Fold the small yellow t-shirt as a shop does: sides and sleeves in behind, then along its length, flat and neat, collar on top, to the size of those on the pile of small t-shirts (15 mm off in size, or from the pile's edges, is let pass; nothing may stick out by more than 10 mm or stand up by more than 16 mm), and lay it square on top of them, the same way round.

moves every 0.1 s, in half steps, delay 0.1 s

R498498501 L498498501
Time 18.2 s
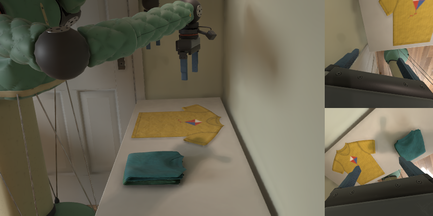C520 R521569518500600500462500407110e441526422 L486561645500600500462500407110e465430548

Le500496506
Le494470527
Le490458539
Le488454546
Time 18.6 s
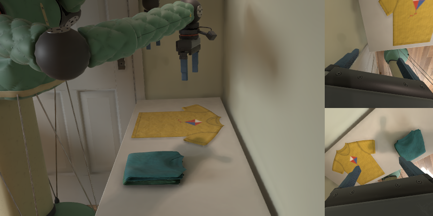C520 R521569518500600500462500407110e441526422 L486561645500600500462500407110e463423554

R496496501 Le488458548
Le490460547
Le494474534
hold
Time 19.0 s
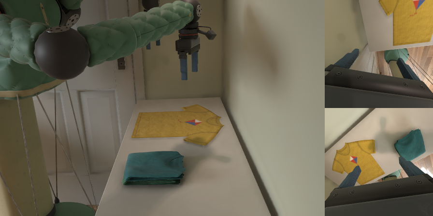C520 R521568519500600500462500407110e441526422 L486561645500600500462500407110e459412566

hold
hold
hold
hold
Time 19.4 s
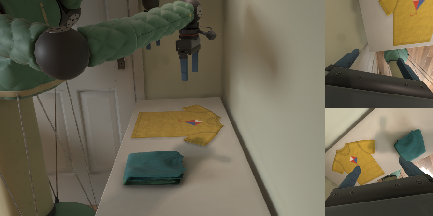C520 R521569518500600500462500407110e441526422 L486561645500600500462500407110e459412566

hold
B500496503
B501489509
B502481515
B503473520
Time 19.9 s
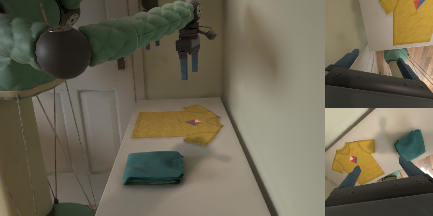C520 R521568520500600500464500407110e443526420 L484562646500600500464500407110e458412564

B504466526
B505459532
B506454535
B506447540
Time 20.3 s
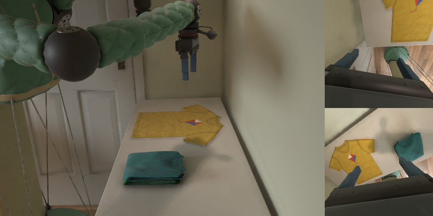C520 R521568518500600500473500404110e452526413 L471561640500600500473500404110e454412558

B507444543
B508441545
B508439546
B508439546
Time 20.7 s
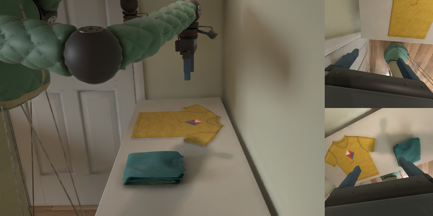C520 R521569518500600500487500401110e467526405 L454561632500600500487500401110e449412548

B508439547
B508439547
B507442545
B507446541
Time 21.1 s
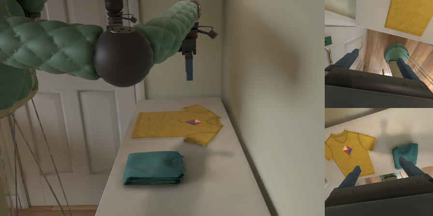C520 R520569517500600500501500400110e483526398 L439561621500600500501500400110e445412538

B506450538
B506455535
B505461530
B504467525
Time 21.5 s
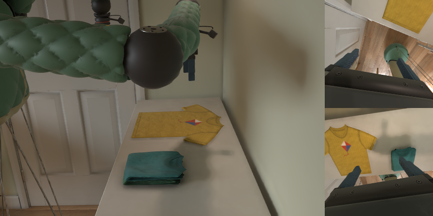C520 R520569517500600500511500401110e496526394 L428561611500600500511500401110e443412529

B503475519
B502483513
B501490507
hold
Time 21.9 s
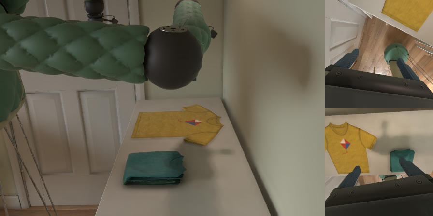C520 R520569516500600500516500401110e501526393 L424561606500600500515500401110e442412526

hold
hold
hold
hold
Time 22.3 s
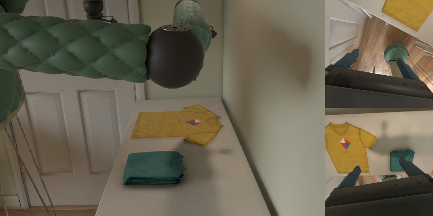C520 R520569517500600500516500401110e501526393 L424561607500600500515500401110e442412525

hold
hold
L497498499
L496500499500498500500
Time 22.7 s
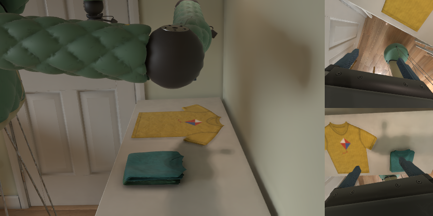C520 R520569517500600500516500401110e501526393 L424561607500600500515500401110e443412525

L496500501498496501500
L496502501498496501500
L496504501498494501500
L494504502498492501500e527526499
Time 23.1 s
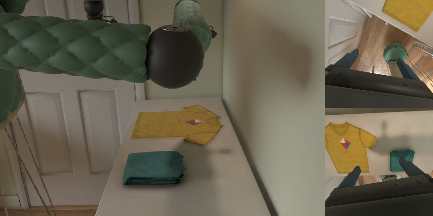C520 R520569517500600500516500401110e501526393 L424562607499600499518499402110e444413526

L492504503498492501500e529530499
L492506503496490501500e530530501
L492508503496488501500e528532503
L491510505497488503500e531534505
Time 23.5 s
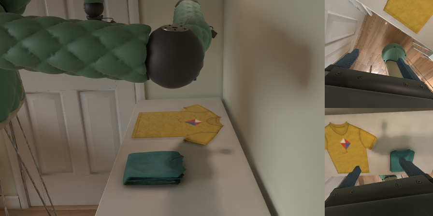C520 R520569517500600500516500401110e501526393 L423564608499600496525497403110e448417528

L491510505495486504500e534536506
L492510507495486504500e536538507
L492510507497484503500e534540506
L490510508495482504500e536544507
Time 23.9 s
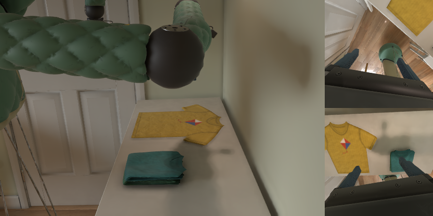C520 R520569517500600500516500401110e501526393 L422567610496600493535494407110e453423530

L488512508495482504500e539548508
L488514508495480504500e539550508
L488514508495480504500e537550509
L487514511496478506500e539554510
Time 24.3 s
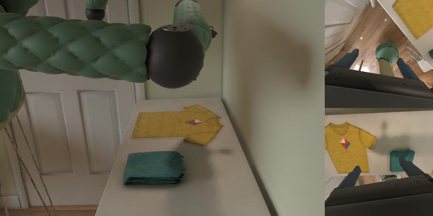C520 R520569517500600500516500401110e501526393 L420570612495599488549492413110e459431534

L487514511496476506500e539556510
L485514511494476506500e538560513
L483514512494476506500e538564513
L483514512496474508500e537566511
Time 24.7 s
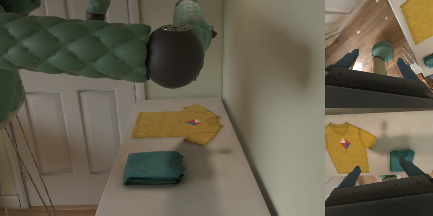C520 R520569517500600500516500401110e501526393 L417574614493598483564491424110e466442538

L481514513496474508500e537568511
L481514513494474508500e535572511
L480514515495470510500e533576512
L480514517495470510500e532576515
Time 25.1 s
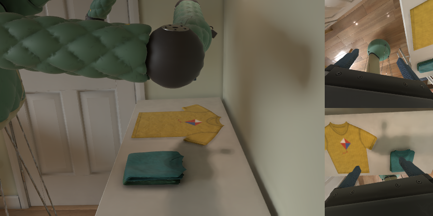C520 R520569517500600500516500401110e501526393 L413578618490597476581494441110e473455542

L480512515497472509500e531576511
L480512515497470511500e528580510
L480512517497468511500e527584510
L478512518497470511500e523586513
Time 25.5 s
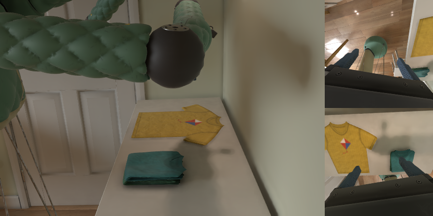C520 R520569517500600500516500401110e501526393 L410581622488595472591499459110e478471547

L476510516498470513500e521588512
L477508518498468513500e517590513
L477510518498466513500e515594514
L477508520499468515500e515598508
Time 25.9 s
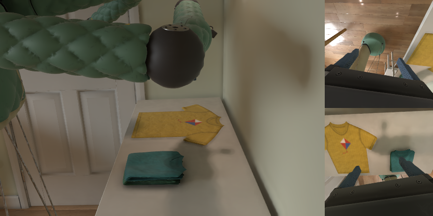C520 R520569517500600500516500401110e501526393 L405584627486593466598509485110e482489552

L481506519499470515500e512594504
L485508518502472512500e508596499
L492510520506476511500e504596494
L501512521507480508500e503598484
